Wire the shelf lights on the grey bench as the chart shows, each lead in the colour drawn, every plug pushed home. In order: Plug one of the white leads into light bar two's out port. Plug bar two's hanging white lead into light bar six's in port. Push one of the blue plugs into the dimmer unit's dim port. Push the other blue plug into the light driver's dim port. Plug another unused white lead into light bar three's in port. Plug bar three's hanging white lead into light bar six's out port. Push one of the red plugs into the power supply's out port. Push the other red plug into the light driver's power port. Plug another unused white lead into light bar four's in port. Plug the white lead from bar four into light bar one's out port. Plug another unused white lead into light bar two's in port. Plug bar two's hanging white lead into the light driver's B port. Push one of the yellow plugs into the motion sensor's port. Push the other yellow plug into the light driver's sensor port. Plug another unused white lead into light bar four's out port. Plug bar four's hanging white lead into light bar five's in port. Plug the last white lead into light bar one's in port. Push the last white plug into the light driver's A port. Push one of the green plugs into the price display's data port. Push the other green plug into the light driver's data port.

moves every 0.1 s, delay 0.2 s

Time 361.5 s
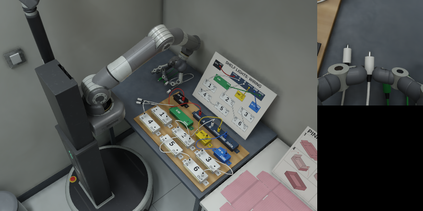C550 R512829574451579465429486569006t500483658i530604672m500513661r470605672e500716533

Ri500495502r500494503
Ri500496502r500495502
hold
R500497500
R500492499500501498500
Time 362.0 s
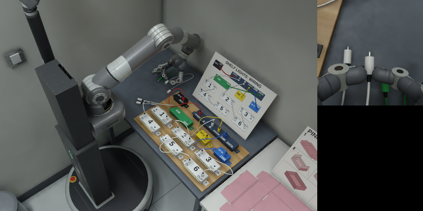C550 R512828574450579465429486569006t500483658i530596676m500513661r470596676e500716533

R500487499500502495500
R500481499500503494500
R501478498500504493500
R501476498500504492500
R501472498501504491500t500509495i500499500m500486492r500499501
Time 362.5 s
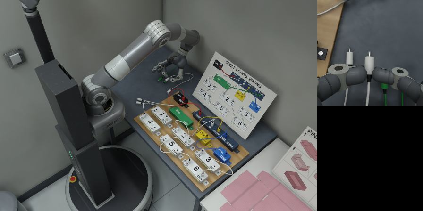C550 R512820574456583467431493572006t500483658i530596676m500513661r470595676e495707530

R501467498501505490500
R501462497501507488500
R501457497501508486500t500510494m500484490
R502452496502508485500t500512493m500481489
R502451496503509485500t500513492m500479487
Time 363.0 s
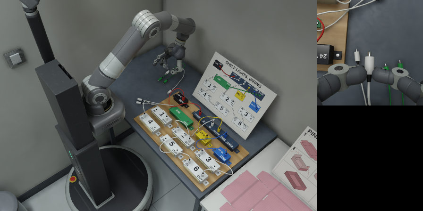C550 R514801573472592472440506579006t500483658i530594676m500513661r470594677e481688523

R501450496503509485500t500515491m500477485
R501451496503509485500t500516490m500475483
R501451496504509485500
R502450496504510486500t500516489
R502450496505510486500
